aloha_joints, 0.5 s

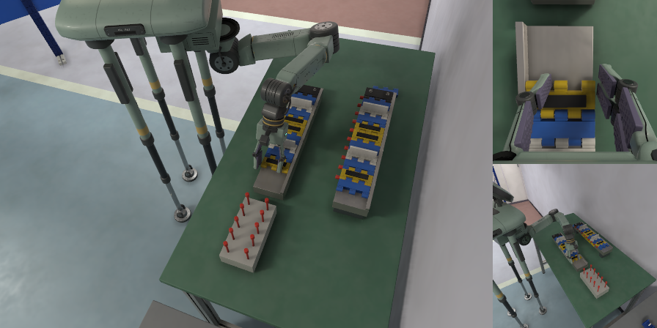R joints 0 99 74 121 79 77 -14, 379 -437 60, -13 -35 -93, -94 34 0, 60. Torso joints 587. Base. Camera 418 -1124 1035, -9 58 -81, 100 3 -9
[0.007, 1.727, 1.290, 2.107, 1.379, 1.350, -0.240, 0.50, 0.587, 0.000, 0.000, 0.000]

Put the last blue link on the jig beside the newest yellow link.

[-0.013, 1.782, 1.211, 2.060, 1.285, 1.410, -0.276, 0.50, 0.587, 0.000, 0.000, 0.000]
